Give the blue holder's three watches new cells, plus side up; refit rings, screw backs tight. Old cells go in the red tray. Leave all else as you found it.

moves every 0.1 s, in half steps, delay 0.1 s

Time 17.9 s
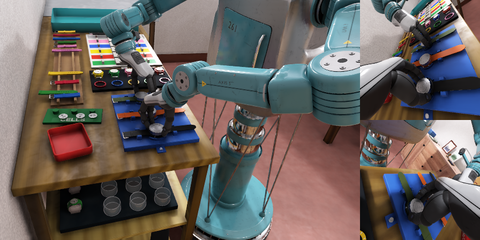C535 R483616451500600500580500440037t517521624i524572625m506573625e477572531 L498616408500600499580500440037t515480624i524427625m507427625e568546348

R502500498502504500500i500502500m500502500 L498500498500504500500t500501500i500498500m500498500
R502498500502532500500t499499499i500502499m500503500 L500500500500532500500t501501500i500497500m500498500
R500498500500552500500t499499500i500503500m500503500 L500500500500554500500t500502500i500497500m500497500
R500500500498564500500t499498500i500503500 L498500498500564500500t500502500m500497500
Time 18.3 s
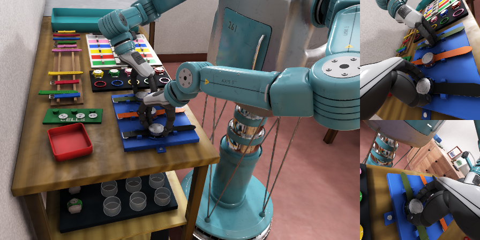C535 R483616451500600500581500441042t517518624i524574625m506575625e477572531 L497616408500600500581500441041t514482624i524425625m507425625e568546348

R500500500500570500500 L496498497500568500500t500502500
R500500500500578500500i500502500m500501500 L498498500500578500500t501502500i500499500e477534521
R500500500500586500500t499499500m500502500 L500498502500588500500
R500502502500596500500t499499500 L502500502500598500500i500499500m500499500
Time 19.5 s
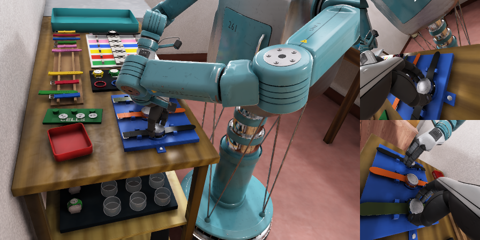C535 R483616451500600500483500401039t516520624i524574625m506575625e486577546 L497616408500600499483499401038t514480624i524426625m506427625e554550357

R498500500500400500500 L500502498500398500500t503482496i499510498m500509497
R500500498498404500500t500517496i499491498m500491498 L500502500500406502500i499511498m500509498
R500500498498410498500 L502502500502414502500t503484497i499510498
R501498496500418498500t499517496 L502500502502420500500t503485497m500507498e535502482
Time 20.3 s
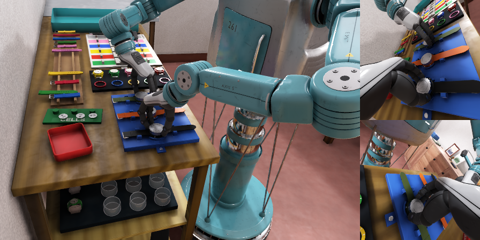C535 R483616451500600500585500447038t517520624i524572625m506574625e476571529 L497616408500600500585500447038t513480624i524427625m507427626e571553349

R500498498500522500500t499499500i500502500m500503500 L498500500500522500500t501501500i500497500m500499500
R500500498500550500500t499499500i500503500m500503500 L500500500498550500500t501501500i500497500m500498500e478464497
R500500500500568500500t499498500i500503500m500503500 L500500498498566500500t500503500i500496500m500496500
R500500500500576500500t500498499 L498500498500574500500m500496499
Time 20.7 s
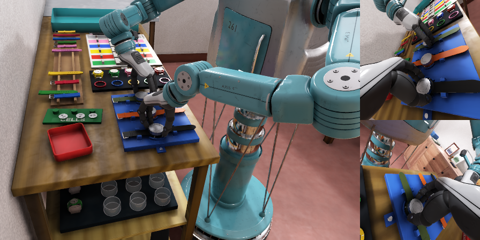C535 R483616451500600500572500430043t517518625i524575625m506577625e478572536 L498616408500600499572500430043t514482624i525424625m507424625e568548349

R500500500500582500500t499498500i500502500 L498500500500582500500
R502500500498588500500 L500498502500590500500t501501500m500499500
R502500502498596500500t499499500i500502500 L500498502500598500500t501501500i499500500
R500502502500606498500 L500500502500608500500
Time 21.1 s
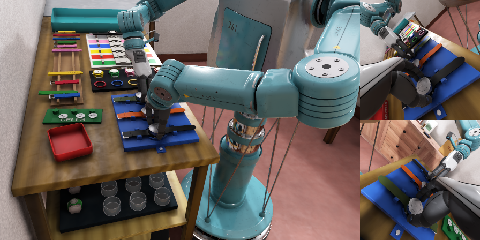C535 R483616451499600500519500402047t516516624i524577625m506578625e483574546 L497616408500600499520499402048t514484624i525421625m507421625e559550355

R498500498498596498500t499505500i500496500m501496500 L500500502500598500500t501495500i499505500m500505500
R498498498498570500500 L500498500500570500500i500505500
Rm500496500 L500500498500530500500i500505500m500505500
R500502500500492502500t500501500i500501500m499500500 L500502500500490500500t500499500i500501500m499500500
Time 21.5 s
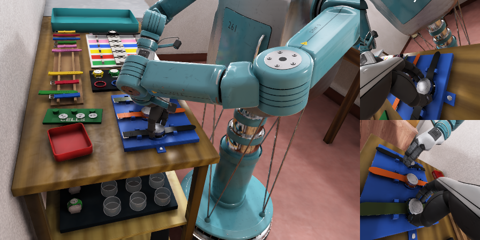C535 R483616451501600500464500407042t515518624i524575625m507575625e489580545 L497616408499600500464500407041t515482624i524425625m507425625e549552363

R500502498500450500500t501507499i499498500m500498500 L500502500498450500500t500492498i500503499m499503499
R500502500502414500500t501514497i499495499m500495498 L500502498498416500500t501485497i499506499m500506498e561494449
R498500500500398500500t501518496i499492499m500493498e457456490 L500502498500398500500t502482496i499508498m500508498
R498500500500400500500m500493498 L500500500502398500500t502484497
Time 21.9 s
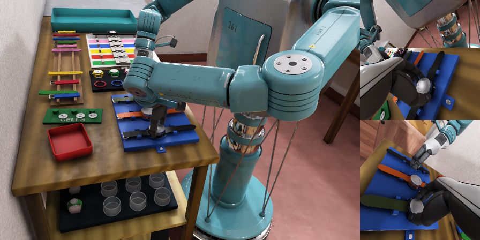C535 R483616451500600501493501400038t516521624i523574625m506574625e485575546 L497616408500600499493499400038t515479624i524426625m506426625e555552358

R500500498500406498500t500517497i499491499m500490498 L500500500502406500500t502484497i499510499m500509498
R500500498500412498500 L500500500502412500500t503483497m500508498
R500500498498416498500t500517496i499492499m500491498 L502500502502418500500e538510485
R500500498500422500500t500513497i500495499m500495498 L502500502502424500500t502488498i499506499m500505499e539544497
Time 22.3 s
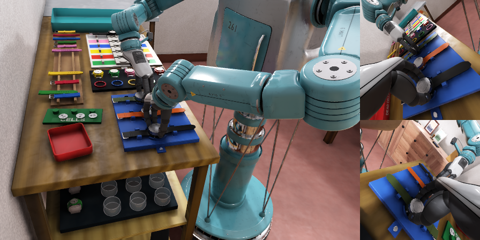C535 R483616451500600500557500418037t516521624i523572625m506573625e478571539 L497616408500600499558499418037t514479624i524427625m506427625e566548349

R502500498500438500500t500504500i500499500m500499500 L500500500502440500500t501496500i500501500m500501500
R502500498500462500500t499500500i500501500m500501500 L498500500500462500500t500500499i500499500m500499500
R502498500500494500500t499499500i500502500m500502500 L498500500500494500500t501501500i500498500m500499500
R500498500500526500500t499499500i500503500m500503500 L500500500500526500500t501501500i500497500m500499500
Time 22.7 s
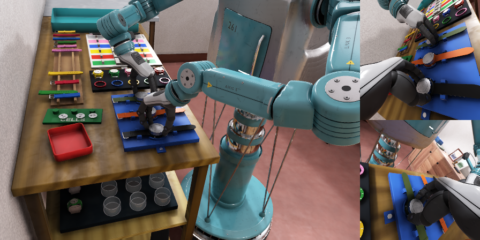C535 R483616451500600500586500449039t517518625i524573625m506573625e475570529 L497616408500600500586500449039t513480624i524427626m507426625e572555349

R500500500500554500500t499499500i500503500m500503500 L500500498498554500500t501502500i500497500m500498500e478464497
R500500500502570500500t500497500i500504500m500503500 L500500498498570500500t500503500i500497500m500496500
R500500500500580500500 L498500498500578500500
R500500500500588500500t500498500 L498500500500586500500t501502500
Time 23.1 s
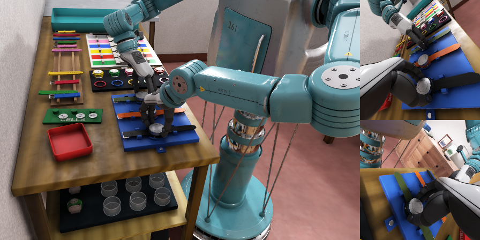C535 R483616451500600500566501424045t516517625i524576625m506577625e477570536 L497616408500600499566499424044t514483624i524423626m507423625e568550349

R502500502500594500500t499499500i500501500m500501500 L498498502500594500500
R500500500498602500500 L500498502500604500500
R500500500498608500500t499503500i500498500m500499500 L500500502502610500500t500498500i499502500m500502500
R498498500498590500500t499506500i500495500m500496500 L500500502502590500500t500495500i499506500m500505500e432498554
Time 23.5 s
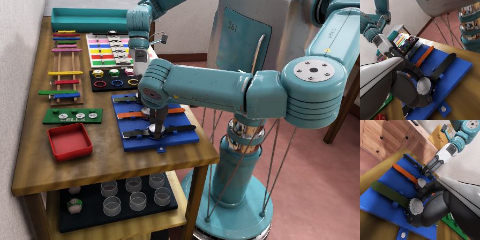C535 R483616451500600501504501400048t516515625i524578625m506578625e483573546 L497616408500600499505499400047t515484624i524422626m507421625e558552356

R498498500498560500500 L500500500500558500500
R500502500500518500500t500505500i500496500m500496501 L500500498498518500500t500496500i500504500m500505500
R502504498500480500500t501505499i500498500m500499500 L500502500498480500500t500495499i500502499m500501499
R500504500502438500500t502511498i499495499m500496499 L500502498498440500500t501488498i500506499m500503499
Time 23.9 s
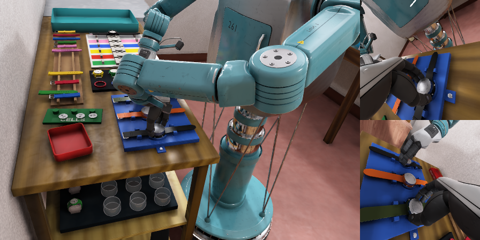C535 R483616451500600499461499408040t514519625i524574625m506575625e488579545 L497616408500600501461501408040t515481624i524426626m507426625e548552364

R500502500502406500500t501518496i499492499m500493498e460454501 L500502498498408500500t502482496i499508498m500506498e568498444
R498500500500396500500t500516496i499492498 L500502498500396500500
R498500500498402498500t499517496i499491498m500492497 L500502498502400500500t503483497i499511498m499509498
R498500498498408498500t499516497m500492498 L502502500502406500500e551478464
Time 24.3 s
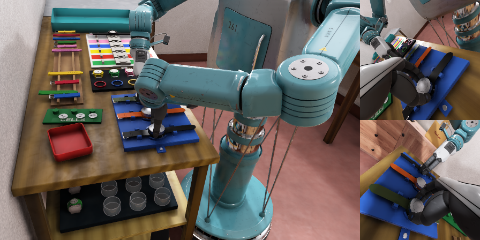C535 R483616451500600501517501401037t516521624i524573625m506574625e481571545 L497616408500600499517499401037t514479624i524426625m507426625e560552354

R500500498500412500500t499515497i499492499 L502502500500414500500e540486475
R500500498500416500500i499493499m500493498 L502502502500420500500i498510498m500507498e542524489
R500500498500434500500t499515497m500494498 L500500502502434502500t503485497i498509499m500506499e538548499
R500498498500464498500t499513498i500494499 L500500500502462502500t503486498i499508499m500505499
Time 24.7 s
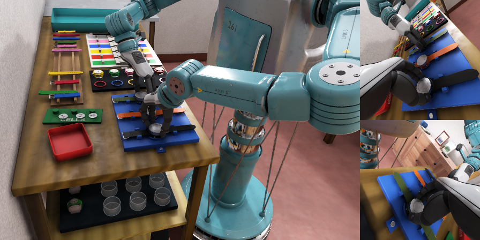C535 R483616451500600500572500430037t516521624i524572625m506573625e475569535 L497616408500600499572499430037t514479624i524427625m506428625e569551349

Ri500495499m501495499 Lt503487498i499507499
R502500498500498500500t498512498 Lt504488498i499506499m500504499
R502500498t498511498i499496499m500496499 Lt504489498i499505499
R502500498500498500500t499509498i499497499m500497499 Lt503492499i499504499m500503499
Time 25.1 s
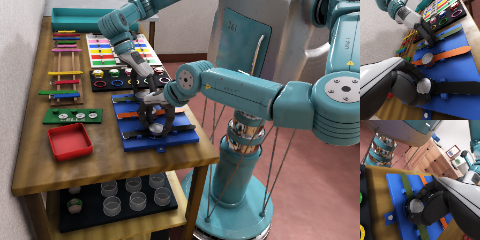C535 R483616451500600500582500442038t516520625i524572625m506573625e474568531 L497616408499600500582500443038t514480624i524427626m506427625e572555349

R502500498500488500500t500503500i500499500m500499500 L500502500500488500500t501497500i500502500m500501500
R502500498500478500500t501500500i500501500m500501500 L500502500500478500500t499500500i501500500m500499500
R500500498500492500500t500499500i500501500 L500502500500492500500t500501500i500499500m500499500
R500498498500520500500t500499500i500502500m500502500 L500500500500520500500t501501500i500498500m500499500
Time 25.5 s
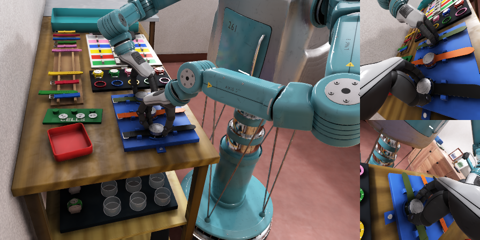C535 R483616451500600500586500449040t516518625i524573625m506574625e474568529 L497616408500600500586500449040t513481625i524427626m507426625e573556349

R500498500500550500500t499499500i500503500m500503500 L500500500500550498500t501502500i500497500m500498500e478464495
R500500500500570500500t499496500i500505500m500505500 L500500498498570498500t500504500i500495500m500496500
R500502502500582500500t499497500m500503500 L498498498500580500500t501503500
R500500500500588500500 L498500500500588500500
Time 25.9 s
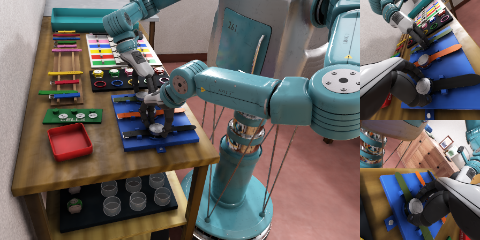C535 R483616451500600500567500426045t516516625i524576625m506577625e476569536 L497616408500600499567499426045t514484624i524424626m507424625e569551349

R500500500500594500500 L498498502502594502500
R500500500498600500500 L500498502502602500500
R500500500498604500500t500502499 L502500502500606500500t501498500i500501500
R500498500498590500500t500507499i500495500m500495500 L500500502500592500500t500494500i500505500m500505500e430494553
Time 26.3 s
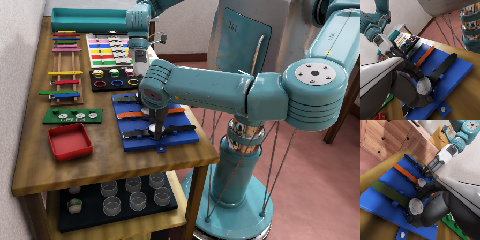C535 R483616451500600501507501400049t515514625i524578625m506578625e481571546 L497616408500600500507500400049t515485624i524421626m507422625e559553356

R498498500498566500500 L500500500500564500500t500494500
R498500500500526500500i500495500m500495500 L500500498498524500500t500495500i500506500m500505500
R500502500500488500500t500501500i499500500m500500499 L502502500498488500500i500502500m500501500
R500504500502448500500t500507499i499498500m500497499 L500502498498450500500t501491498i499505499m500503499
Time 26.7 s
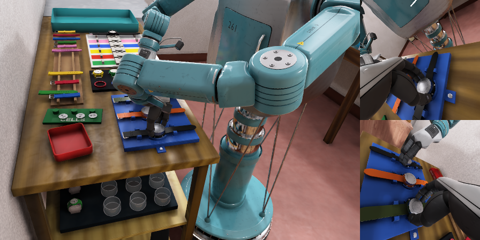C535 R483616451500600500463500407040t515519624i524574625m506574625e486577546 L497616408500600500463500407039t515481625i524426626m506426625e549552363

R500504500502414500500t501515497i499494499m500494498 L500502498500416500500t502484496i499507498m500506498e563500450
R498500500500400500500t501517497i499492499m500492499e463458489 L500502498500398500500t502483496i499508498m500507498
R498500500498400498500t500517496i500491498m500491498 L500502500500396502500i499510499m500508498
R500500498498402498500 L500502500500402502500t502484497i499510499
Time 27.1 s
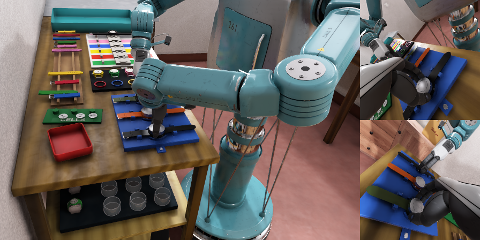C535 R483616451499600501512501401037t516521624i523573625m506574625e480570546 L497616408500600499512499401037t514478624i524426625m507427625e559552355

R500500498500408500500 L500500500502410500500
R500500498500414500500t500517497 L502502502502416500500t502485497i498509498e544522488
R500500498500424500500t500511498i499496499m500495499 L502502502502424502500t502491499i499505499m500504499e542550499
R500500498500442500500t500502500i500499500m500499500 L500500500502440502500t501498500i500501500m500501500
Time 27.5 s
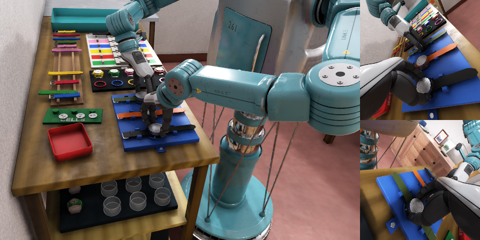C535 R483616451500600500570500429037t516521624i524572625m506573625e475567536 L497616408500600499570499429037t514479624i525427626m507427625e569552349

R500500498500468500500t500499500i500501500m500501500 L498500500500468500500t501500500i500499500m500499500
R500498500500502500500i500502500m500502500 L498500500500502500500t501501500i500498500m500499500
R500498500500532500500t499499500i500503500m500503500 L500500500500532500500t501501500i500497500m500498500
R500500500502560500500t499499500i500503500m500503500 L500500500500558500500t501502500i500497500m500497500
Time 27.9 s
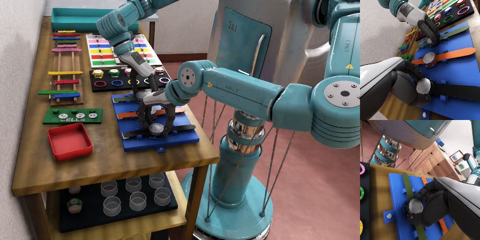C535 R483616451500600500583500445041t517518624i524574625m506575625e474567532 L497616408500600500584500445041t514481624i525425626m507426625e572556349

R500500500502576500500t499498500m500503500 L500500500500576500500t500503500i500496500m500496500
R500500502500584500500i500502500 L498500498500584500500i500496500m500498500
R500500500498590500500 L498500500500590500500t500502500i500498500
R502502500498596500500t499499500i500502500m500501500e539530543 L500498502500596500500t501501500e439502536
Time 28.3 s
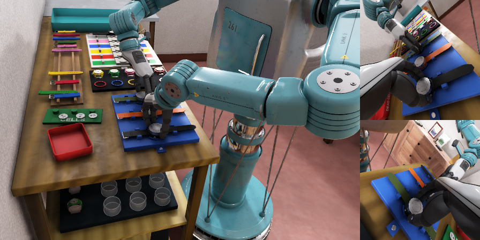C535 R483616451500600501550501413046t516517624i524577625m506578625e477568541 L497616408500600499550499414047t514484624i525421626m507422625e567553351

R500500500500602500500t499499500 L500498502500604500500t501501500i499500500m499499500
R500500500500602500500t499503500i500498500m500497500 L500498502500604500500t501497500i499503500m499503500
R498498500498582500500t500505500i500495500m500495500 L500500502502582500500t500495500i499505500m500505500
R498498500498552500500t500505500 L500500500500550500500i500505500m500505500
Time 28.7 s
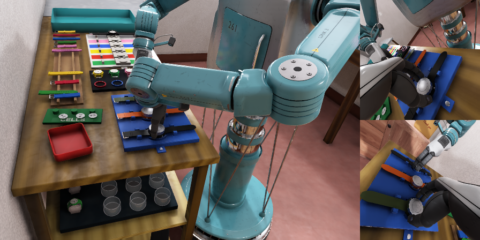C535 R483616451500600500474500403045t515517624i524577625m506577625e486577546 L497616408500600500473500404045t515483624i524422626m506423625e550554362

R498500500500510500500t500499500i500496500m500496500 L500500498498508500500t500496500i500505500m500504500
R500502498502472502500t501504499i499499500m500499500 L500502500498472500500t500496499i500502499m500502499e519496480
R500504500502434500500t502512498i499497500m500497499 L500504498500434500500t501489498i499504499m500504499
R500502500500406500500t501519496i499494499m500494498 L500502498500408500500t502482496i499507499m500507498
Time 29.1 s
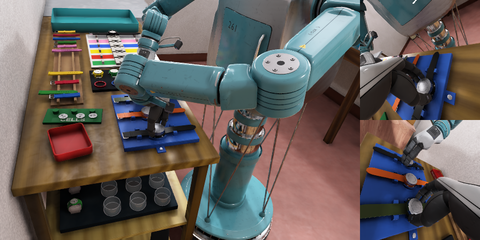C535 R483616451500600500469500405040t515518624i524573625m506573625e486577546 L497616408500600500469500405039t515481624i524426625m506426625e550553362

R498500500498398500500i499493499e464460483 L500500500500398500500i499507499e573492447
R498500498500400500500t500518497i499491499m500491498 L500502500500400502500t502482496i499509498m500509497
R500500498500404498500t499517497 L500502500500406502500
R500500498500410498500i499491498 L502502500502412500500t502483497e545504480
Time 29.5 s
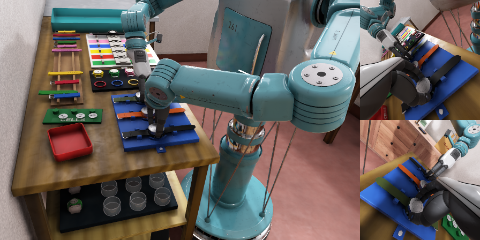C535 R483616451499600500536501407037t516521624i524573625m506573625e479569543 L497616408500600499536499407037t514479624i524427625m507427625e564552352

R500500500500416498500t499514497i499493498m500493498 L502500502504416499500t502485497i499507499m500508498e545538494
R500500500500430500500t500506499i500497499m500497499 L500500502502430500500t501493499i500503500m500503500
R502500500500450500500t501500500i500501500m500501500 L498500500500450500500t501500500i500499500m500499500
R502500500500482500500t500499500i500502501 L498500500500482500500t501501500i500499500m500499500
